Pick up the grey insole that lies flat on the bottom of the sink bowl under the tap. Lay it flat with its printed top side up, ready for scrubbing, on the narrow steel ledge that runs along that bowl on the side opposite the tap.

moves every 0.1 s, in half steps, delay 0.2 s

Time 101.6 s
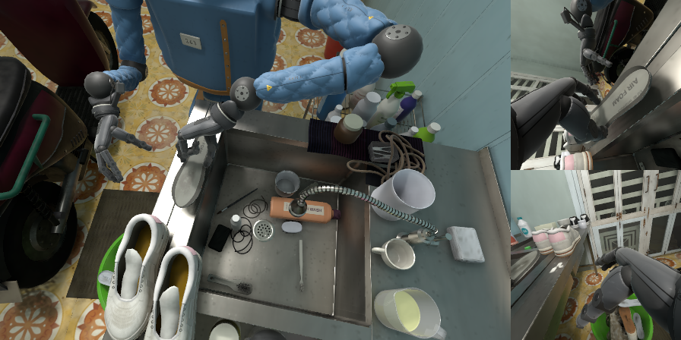C564 R423657330563566459453490412096t517487622i529606624m506607625r482607621e397672436 L469644325487582445599510490029t517484623i526422625m506455563r486457556e571578352

L486504509498500499500
L475514514
L475522514499500497500
L478524511
L486524509
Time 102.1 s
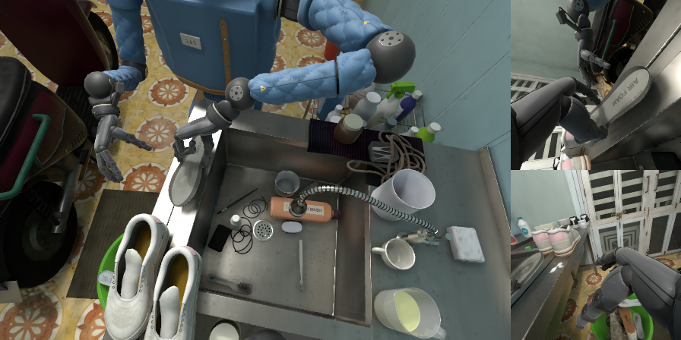C564 R423657330563566459453490412096t517487622i529606624m506607625r482607621e397672436 L465646326487582444599509490029t517484623i526422625m506455563r486457556e568580351

L494522506
L498518504
L499512502
L501504503
L501500503
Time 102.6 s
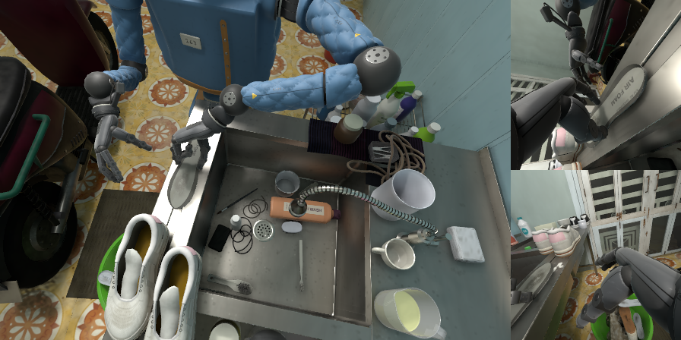C564 R423657330563566459453490412096t517487622i529606624m506607625r482607621e397673436 L463653328488582444599508490028t517484623i526422625m506455563r486457556e565586348

hold
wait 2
Lt500499500i500502500m500501503r500501503
Lt500505500i500496500m500502507r500503506
Lt500510500i501492500m500501507r500501507
L502498501498500499500i501491500m500501508r500501508
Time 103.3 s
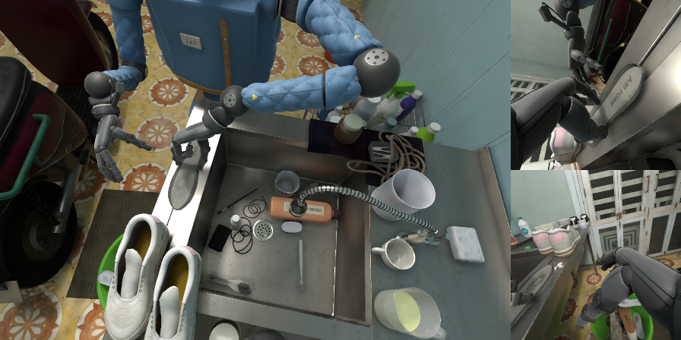C564 R423657330563566459453490412096t517487622i529606624m506607625r482607621e397672436 L463653328488582444599508490028t517484623i526422625m506455564r486457556e565587348

Li501492500m500500506
L499496502i500497500
Lm500499502
L499494502i500501500
L501480503
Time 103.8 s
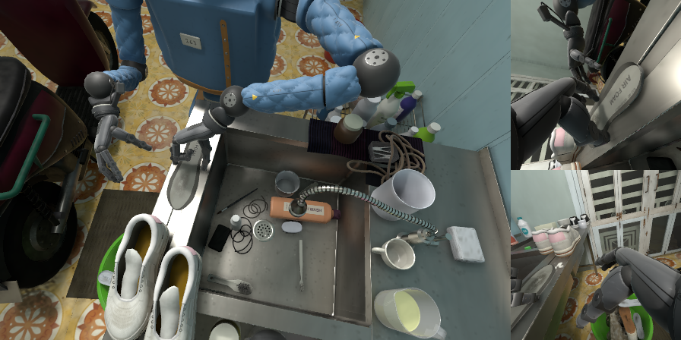C564 R423657330563566459453490412096t517487622i529606624m506607625r482607621e397673436 L463654328488582444599508490042t517493623i527413625m506457574r487459566e565587348

L505458503t500503500i500498500e506462506
L512434502t500509500i501492500e513440514
L519420503t500512500i501489500e517428523
L525414504
L531418505
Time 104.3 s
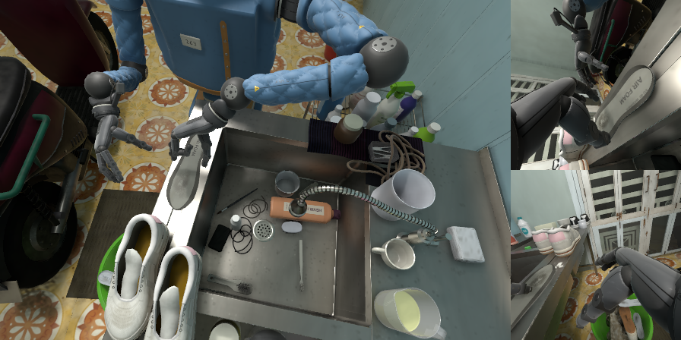C564 R423657330563566459453490412096t517487622i529606624m506607625r482607621e397673436 L464645328488582444599508490046t516496623i527411625m506456575r487459567e566580350

L535432503
L532448503
L519470503
hold
L499498502
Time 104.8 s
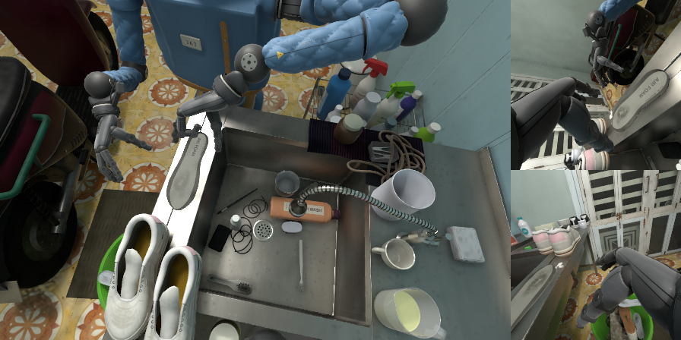C564 R423657330563566459453490412096t517487622i529606623m506607625r482607621e397673436 L472626328488582444599508490060t516506623i528402625m506456575r487459567e575564360

hold
hold
hold
hold
hold
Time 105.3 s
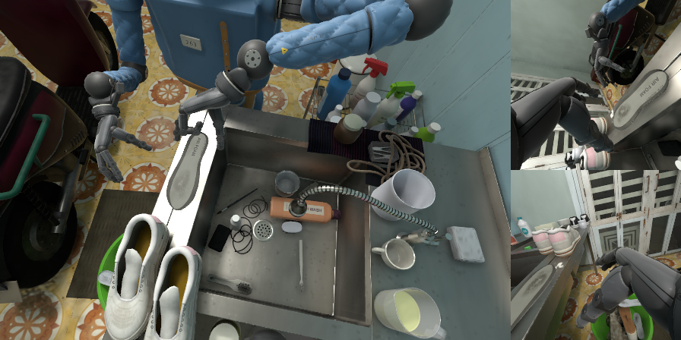C564 R423657330563566459453490412096t517487622i529606624m506607625r482607621e397673436 L473625328488582444599508490060t516506623i528402625m506456575r487459567e576563361

hold
hold
hold
hold
hold
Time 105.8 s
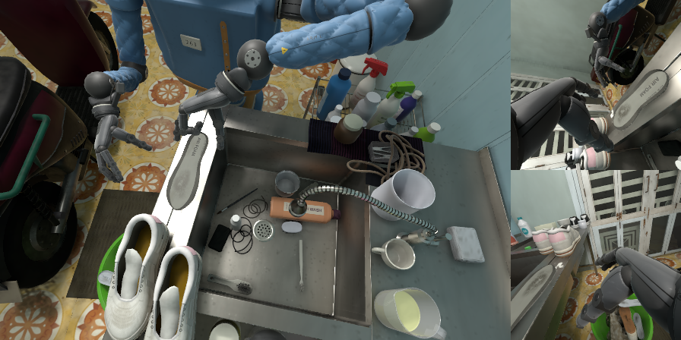C564 R423657330563566459453490412096t517487622i529606624m506607625r482607621e397673436 L473625328488582444599508490060t516506623i528402625m506456575r487459567e576563360

done
